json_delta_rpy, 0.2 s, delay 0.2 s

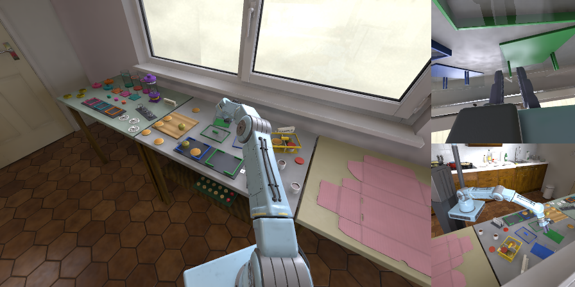R 844 -203 848, 49 -37 -79, 61 79 0, 22. Base. Head -18 42. Camera 20 159 1462, 71 -23 -67, -31 -95 0

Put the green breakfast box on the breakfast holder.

{"arm": {"position": {"x": 0.2, "y": 0.5, "z": -0.3}}}
